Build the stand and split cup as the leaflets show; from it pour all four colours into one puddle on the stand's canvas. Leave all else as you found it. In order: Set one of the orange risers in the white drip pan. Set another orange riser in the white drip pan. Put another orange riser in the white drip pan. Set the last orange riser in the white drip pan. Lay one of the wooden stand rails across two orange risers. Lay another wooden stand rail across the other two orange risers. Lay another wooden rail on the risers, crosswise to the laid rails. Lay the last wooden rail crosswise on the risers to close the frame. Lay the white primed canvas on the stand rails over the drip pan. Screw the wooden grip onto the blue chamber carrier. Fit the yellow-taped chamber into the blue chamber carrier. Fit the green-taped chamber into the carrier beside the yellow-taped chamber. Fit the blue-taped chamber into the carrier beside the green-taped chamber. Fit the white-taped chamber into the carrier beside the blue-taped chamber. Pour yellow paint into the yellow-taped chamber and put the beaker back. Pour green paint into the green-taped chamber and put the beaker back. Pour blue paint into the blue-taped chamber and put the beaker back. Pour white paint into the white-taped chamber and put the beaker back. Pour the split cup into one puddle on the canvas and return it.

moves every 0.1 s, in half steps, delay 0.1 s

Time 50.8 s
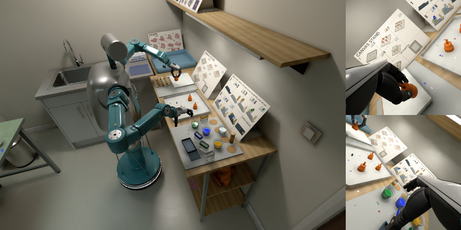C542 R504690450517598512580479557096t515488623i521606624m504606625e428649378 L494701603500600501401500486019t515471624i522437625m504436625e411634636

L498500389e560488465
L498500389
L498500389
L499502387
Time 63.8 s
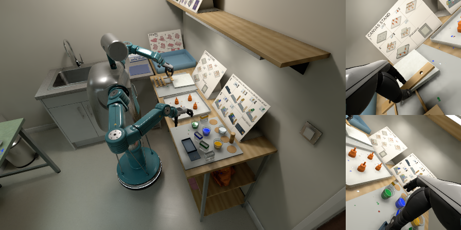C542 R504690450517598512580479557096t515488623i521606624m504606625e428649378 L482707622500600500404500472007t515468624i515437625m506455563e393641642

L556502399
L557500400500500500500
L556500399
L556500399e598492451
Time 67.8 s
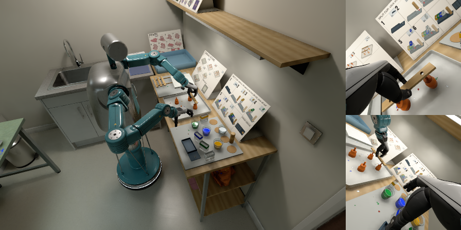C542 R504690450517598512580479557096t515488623i521606624m504606625e427649378 L526711541500600500405500470005t515469624i516437625m506459564e454645586

L502508500
L502506500502498498500
L500506500
L500508500
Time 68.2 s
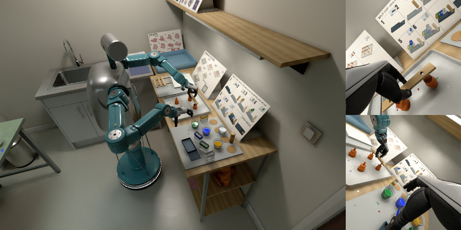C542 R504690450517598512580479557096t515488623i521606624m504606625e427649378 L527712542501600502405501469005t515469624i516437625m506459564e454645585

L500510500
L500510500
hold
hold
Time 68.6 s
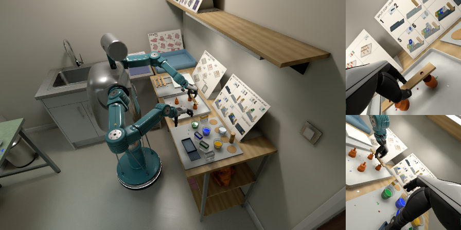C542 R504690450517598512580479557096t515488623i521606624m504606625e427649378 L527714542501600502405501469005t515469624i516437625m506459564e454646585

hold
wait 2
L500510500
L500520500
L500524500
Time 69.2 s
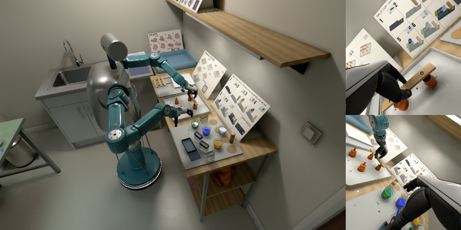C542 R504690450517598512580479557096t515488623i521606624m504606625e427649378 L526716541501600502405501469005t515469624i516437625m506459564e454648585

L500520502
L500512502
hold
hold
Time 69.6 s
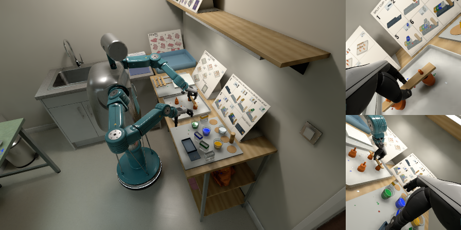C542 R504690450517598512580479557096t515488623i521606624m504606625e427649378 L527719542501600502405501469005t515469624i516437625m506459564e454649585

hold
L500502500t501493498i501508498
Lt501500500i500501500
L500502500t500501500i500499500
Lt500501500i500498500
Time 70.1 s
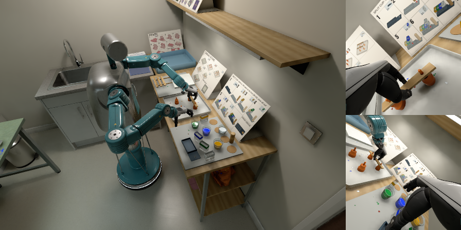C542 R504690450517598512580479557096t515488623i521606624m504606625e427649378 L527719542501600502405501469007t515470624i516436626m506459564e454650585

Lt500502500i500498500
Lt500503500i500498500
Lt500506500i500495500m500499504
Li499496500m500498507
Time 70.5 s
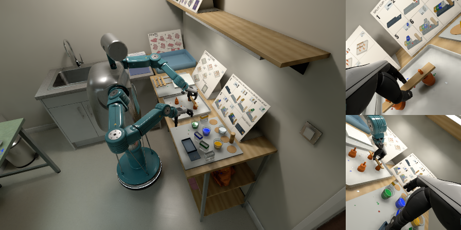C542 R504690450517598512580479557096t515488623i521606624m504606625e427649378 L527719542501600502405501469012t515473624i516433626m506459564e454650585

L500494500t500501500i499500500m500498507
L500476500m500499506e502480500
L497460504i500502500m500500502
L488452518m500500502
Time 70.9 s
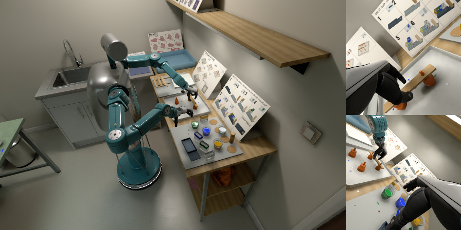C542 R504690450517598512580479557096t515488623i521606624m504606625e428649378 L526715542501600502405502469015t515475624i515432626m506458572e454646585

L474458538m500499502
L458476563
L444494582e463478588
L439504589m500499501
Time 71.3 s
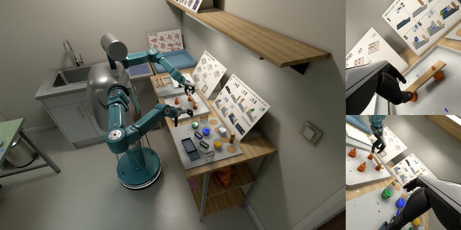C542 R504690450517598512580479557096t515488623i521606624m504606625e427649378 L519709554501600502405502469015t515475624i516432626m506457574e449641600

L438506591500502502500
L439504589
L438504591e434492580
L439504589e427490577
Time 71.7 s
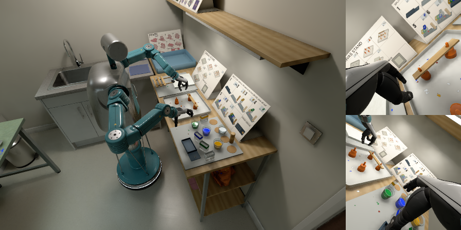C542 R504690450517598512580479557096t515488623i521606624m504606625e427649378 L506710573501600502405501470015t515475624i516432626m506457574e437640618

L439504589498502502500e420494573
L439504589e412500570
L438506591e410502561
L438504591e405502554
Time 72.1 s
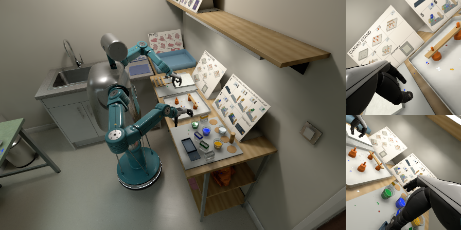C542 R504690450517598512580479557096t515488623i521606624m504606625e427649378 L493711591501600500404501470015t515475624i516432626m506457574e419639633

L439504589e403504545
L439504589500502502500
L438504591
L436506591
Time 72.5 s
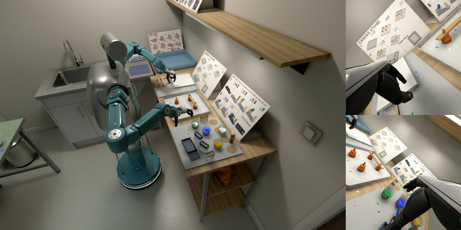C542 R504690450517598512580479557096t515488623i521606624m504606625e427648378 L480712610500600500404500471015t515475624i516432626m506457574e397641641

L439504589
L441504590
L441504586500502500500
L448502575
